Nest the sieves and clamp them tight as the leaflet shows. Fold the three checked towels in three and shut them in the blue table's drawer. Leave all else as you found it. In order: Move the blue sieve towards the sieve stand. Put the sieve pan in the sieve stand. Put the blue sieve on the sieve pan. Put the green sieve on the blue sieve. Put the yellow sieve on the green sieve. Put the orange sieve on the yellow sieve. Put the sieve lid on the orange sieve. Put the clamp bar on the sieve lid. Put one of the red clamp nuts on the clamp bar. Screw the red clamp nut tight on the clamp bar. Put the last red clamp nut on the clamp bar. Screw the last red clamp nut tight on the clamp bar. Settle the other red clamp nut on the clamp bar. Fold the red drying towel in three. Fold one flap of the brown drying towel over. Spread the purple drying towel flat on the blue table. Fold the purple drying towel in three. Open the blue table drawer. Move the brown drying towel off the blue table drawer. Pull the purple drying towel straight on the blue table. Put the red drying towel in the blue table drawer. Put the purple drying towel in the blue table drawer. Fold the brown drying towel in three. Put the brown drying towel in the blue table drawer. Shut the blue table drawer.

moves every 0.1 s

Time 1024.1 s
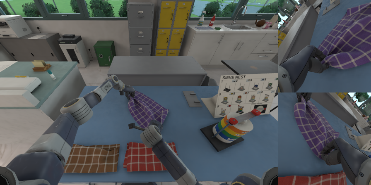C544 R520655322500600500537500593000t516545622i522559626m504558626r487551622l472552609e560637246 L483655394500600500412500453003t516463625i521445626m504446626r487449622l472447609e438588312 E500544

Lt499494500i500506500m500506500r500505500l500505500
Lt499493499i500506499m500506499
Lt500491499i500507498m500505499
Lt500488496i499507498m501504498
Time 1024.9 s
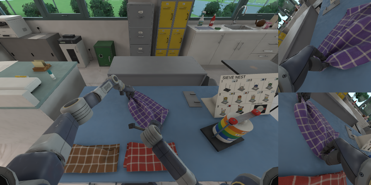C544 R520655322500600500537500593000t516545622i522559626m504558626r487551622l472552609e560637246 L483655394500600500412500453000t517461626i522448626m508449627r487453622l472451609e438588312 E500544

hold
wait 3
L499498498
L499495498
L498492497
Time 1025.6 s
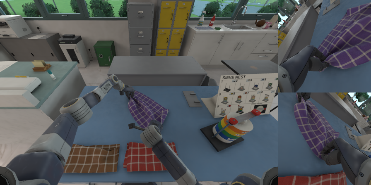C544 R520655322500600500537500593000t516545622i522559626m504558626r487551622l472552609e560637246 L483655394500600500412500453000t517461626i522448626m507449627r487453622l472451609e437588312 E500544

L497489497e490494500
L496486496
L496484496
L495485496
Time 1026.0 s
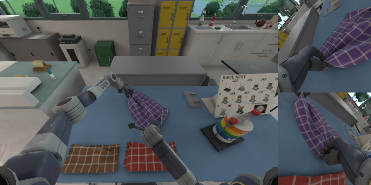C544 R520655322500600500537500593000t516545622i522559626m504558626r487551622l472552609e561637246 L481649393500600500412500453000t517461626i522448626m507449627r487453622l472451609e431585312 E500544

L494486496500499500500
L491488495500498500500
L488489493500497500500
L486491492500495500500
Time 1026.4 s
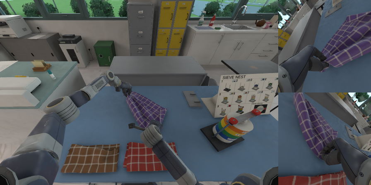C544 R520655322500600500537500593000t516545622i522559626m504558626r487551622l472552609e561637246 L477644392500600500413500451000t517461626i522448626m507449627r487453622l472451609e424584310 E500544

L484493492500494500500
L483495491500494499500
L483495491500494500500
L483495491500495500500e482497491
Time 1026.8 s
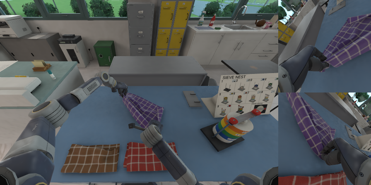C544 R520655322500600500537500593000t516545622i522559626m504558626r487551622l472552609e561637246 L470642388500600501418500443000t517461626i522448626m507449627r487453622l472451609e415585306 E500544

L483496491500495500500e483497491
L484498491499495500500e485499490
L486500491499495500500e487501491
L487501492500495500500e488501491
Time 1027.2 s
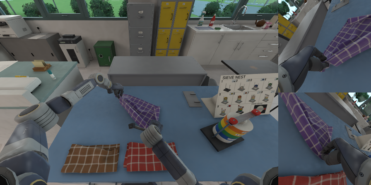C544 R521655322500600500537500593000t516545622i522559626m504559626r487551622l472552609e561637246 L463641385500600500422500437000t517461626i522448626m507449627r487453622l472451609e407584301 E500544

L487502492500496500500
L487503491500496500500
L487503491500496500500
L488502492500496500500
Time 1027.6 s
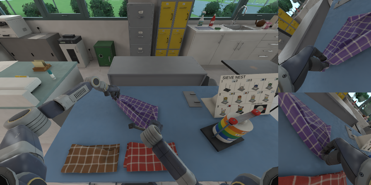C544 R520655322500600500537500593000t516545622i522559626m504559626r487551622l472552609e561637246 L457643382500600500427500432000t517461626i522448626m507449627r487453622l472451609e402585296 E500544

L490502493500497500500
L493501495500498500500
L496500497
L499499499500499501500
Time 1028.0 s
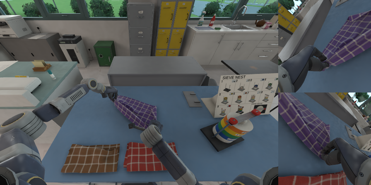C544 R520655322500600500537500593000t516545622i522559626m504559626r487551622l472552609e561637246 L454644380501600500429501430000t517461626i522448626m507449627r487453622l472451609e399586294 E500544

L500499499
hold
hold
hold
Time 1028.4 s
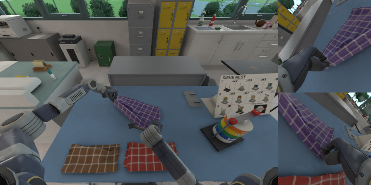C544 R520655322500600500537500593000t516545622i522559626m504559626r487551622l472552609e561637246 L454644380500600500429500429000t517461626i522448626m507449627r487453622l472451609e399586294 E500544

hold
hold
hold
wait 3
R501498499 L501498499
